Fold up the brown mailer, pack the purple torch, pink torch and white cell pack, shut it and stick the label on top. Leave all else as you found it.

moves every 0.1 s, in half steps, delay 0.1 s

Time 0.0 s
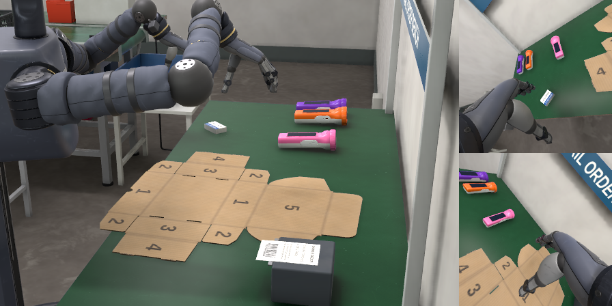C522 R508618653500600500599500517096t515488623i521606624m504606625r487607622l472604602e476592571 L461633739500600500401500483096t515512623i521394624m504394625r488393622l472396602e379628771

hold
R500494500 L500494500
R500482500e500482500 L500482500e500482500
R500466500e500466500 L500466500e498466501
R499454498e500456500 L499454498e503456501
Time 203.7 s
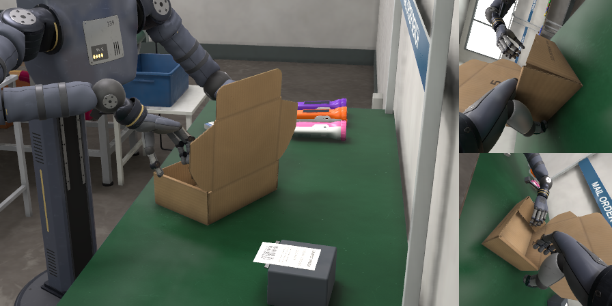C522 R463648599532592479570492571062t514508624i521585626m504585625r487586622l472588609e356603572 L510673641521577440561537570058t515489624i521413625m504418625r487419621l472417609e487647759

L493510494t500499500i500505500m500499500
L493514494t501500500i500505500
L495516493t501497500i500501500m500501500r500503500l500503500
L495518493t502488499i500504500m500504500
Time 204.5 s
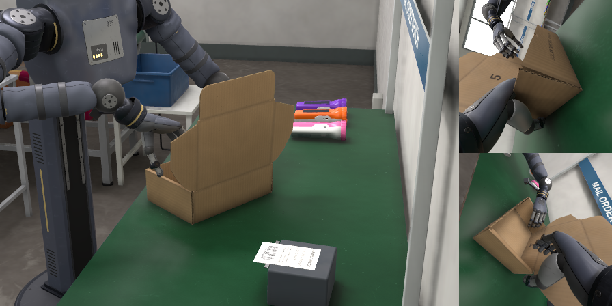C522 R463648599532592479570492571062t514508624i521585626m504585625r487586622l472588609e356603572 L508675640521578442561536571041t513480624i521424625m504423625r487421621l472420609e487648757

Lt502495500i500501500m500503500
Lt502497500i500498501
Lt502498500r500501500
Lt502499500i500498500m500499500
Lt502500500i500498500
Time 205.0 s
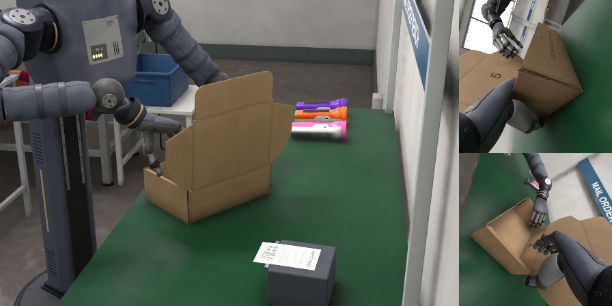C522 R463647600532592479570492571062t514508624i521585626m504585625r487586622l472588609e356603572 L508675639521578442561536571040t513480624i521424625m504426625r487427621l473426609e487648756

Lt502498500i500499500
L503520501500500496500t503491499i500503500m500502500r500501500
L504520505505500492500t503483496i500508499m500504499r500502500
L507518506507500491500t504479495i500510498m500505499r500503499
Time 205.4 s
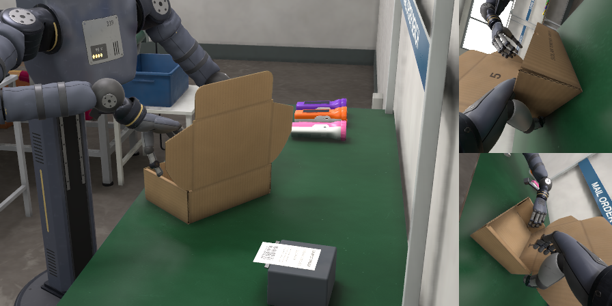C522 R463647600532592479570492571062t514508624i521585626m504585625r487586622l472588609e356603572 L508675640522579443561534571037t513478624i521425625m504426625r487426622l473426609e487648756

L507518508507502491500t503482495
L505516509505502492500t503481495i500508499m500508499r501504499l500505500
L505516507506500493500t502484496i500508499m500508499
L505516509506500493500i500509498m500509498l500505500
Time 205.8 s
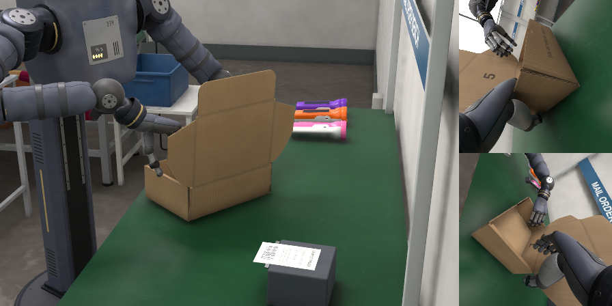C522 R463648599532592479570492571062t514508624i521585626m504585625r487586622l472588609e356603572 L509675641526581448563526573025t514470623i521431625m504429625r487428621l472428609e489646756

L506516511504500494500t502484495i500510497m500510497l500501500
L508516510505502496500t502483495i500510498l500501500
L508516510505502496500m501510498r500503500l501501500
L506516511505500496500
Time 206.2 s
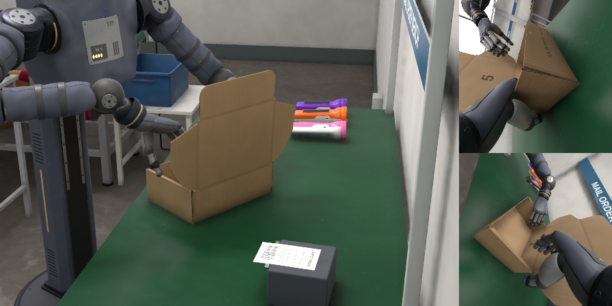C522 R463647599532592479570492571062t514508624i521585626m504585625r487586622l472588609e356603572 L510675642529582451564521574024t514470623i521431625m503430625r488429621l472430609e490645756

L506514511507500495500
L505514509507500495500
L505512509508500497500
L505510509508500497500t500484495i500511497r500503499
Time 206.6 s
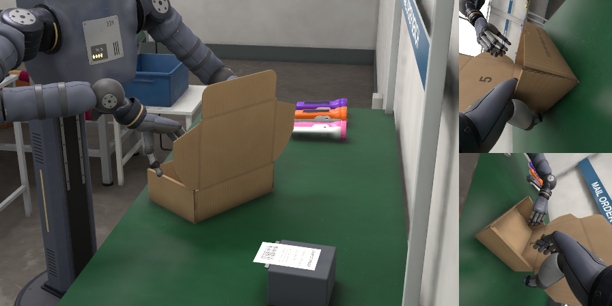C522 R463648599532592479570492571062t514508624i521585626m504585625r487586622l472588609e356603572 L510675643531583453565517574024t515469623i521431625m504430625r488430621l473431609e491644757

L507508506508500497500
hold
hold
hold
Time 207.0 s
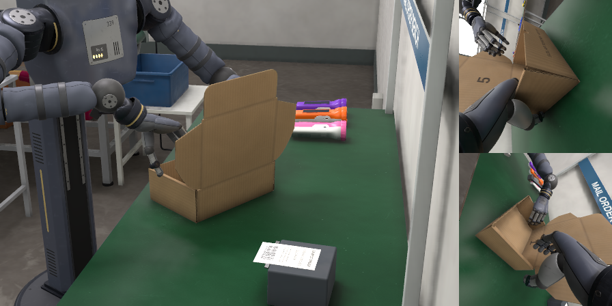C522 R463648599532592479570492571062t514508624i521585626m504585625r487586622l472588609e356603572 L511675644532583455565515574023t516470624i521432624m504432625r488431621l473431609e492644757

Lt498483494i500509498m501507498r500501501l499501500
hold
hold
R496514525497504492500t501505500i500496500m500495500r500495500l500494500 Lt497484495r500503500l500501500
R496528546493508486500
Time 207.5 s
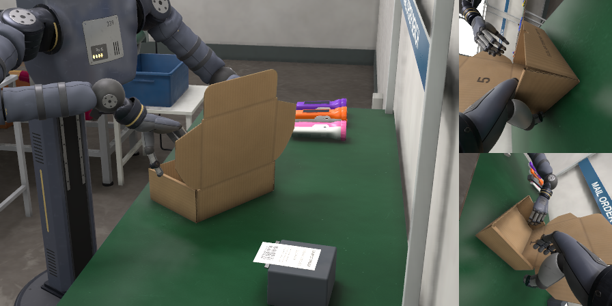C522 R463648600533592478570492570061t514508624i521585626m504585625r487586622l472588609e356603572 L511675644532583455565515574022t516470623i521432624m504432625r487431622l472431609e492644757

R501538532493502486500t500505500i500496500m500495500r500495500l500494500
R512544504493494488500t500504500i500495500m500495500r500495500l500494500
R515550488494492489500t500504500i500495500m500495500r500495500l500494500 Lt497483494r500504499l500501500
R514550486494494489500t500504500i500495500m500495500r500495500l500494500
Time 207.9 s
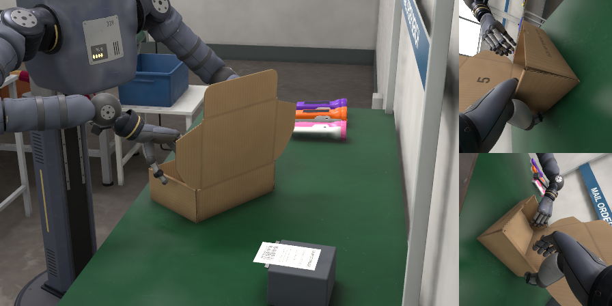C522 R465658604543586473569488572047t515515624i521578626m504577625r487578622l473578609e354608574 L511675644532584455565514574022t515470624i521433624m504432625r487432622l472432609e492644757

R511546490497496492500t500504500i500494500m500495500r500494500l500494500
R506546493498496494500t500504500i500494500m500495500r500494500l500494500
R502546495t500504500i500494500m500495500r500494500l500495500 Lt496483494r501503499l500502500
R499542498t500504500i500494500m500495500r500494500l500495500
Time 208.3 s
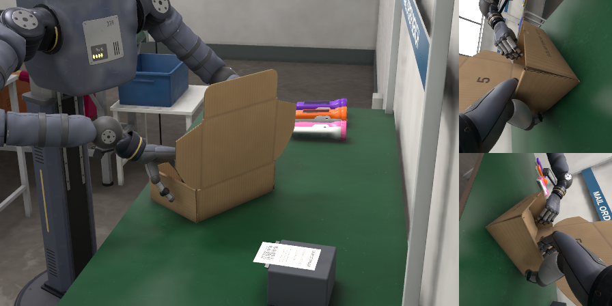C522 R466667602548584473566486574037t515519624i521572626m504572625r487571622l473571609e355611575 L511675644532584456565514574022t515470624i521433624m504432625r487432622l472433609e492644757

R500524500t500504500i500494500m500495500r500494500l500495500
Rt500505500i500494500m500495500r500494500l500495500
Rt500505500i500494500m500495500r500494500l500495500
Rt500505500i500494500m500495500r500494500l500495500
